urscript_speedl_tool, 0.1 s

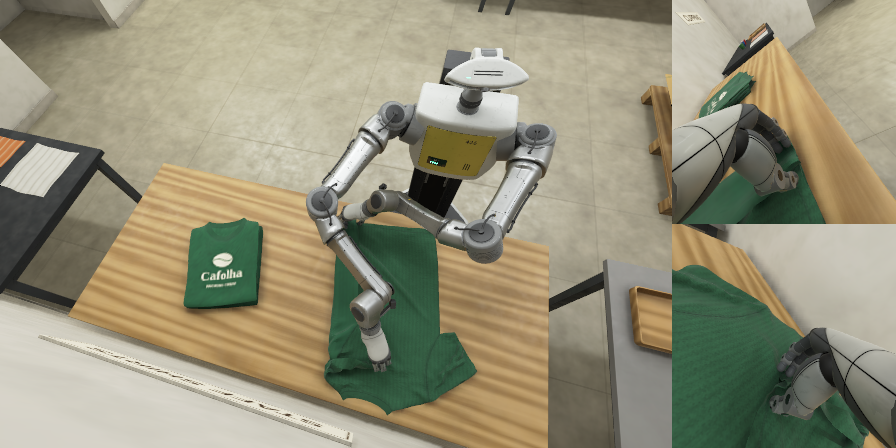R 75 1184 128, 0 100 0, 28 0 -96, 38, tips 14 23 134, 25 78 136, 7 78 136, -11 79 132. L -1 1190 619, 0 100 0, 99 0 -13, 39, tips 14 -23 134, 25 -78 135, 6 -78 136, -11 -79 131. Base. Camera 1220, -5 89 46, 100 6 0

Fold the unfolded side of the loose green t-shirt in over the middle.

speedl(in_tool([0.004, 0.008, -0.002, 0.00, 0.00, 0.00]), a=5) # right
rq_move(161) # right
set_thumb([0.000, 0.000, 0.000]) # right
set_index([0.000, 0.000, 0.000]) # right
set_middle([0.000, 0.000, 0.000]) # right
set_ring([0.000, 0.000, 0.000]) # right
speedl(in_tool([0.003, 0.006, -0.005, 0.00, 0.00, 0.00]), a=5) # left
rq_move(161) # left
set_thumb([0.000, 0.000, 0.000]) # left
set_index([0.000, 0.000, 0.000]) # left
set_middle([0.000, 0.000, 0.000]) # left
set_ring([0.000, 0.000, 0.000]) # left
set_base([0.000, 0.000, 0.00])
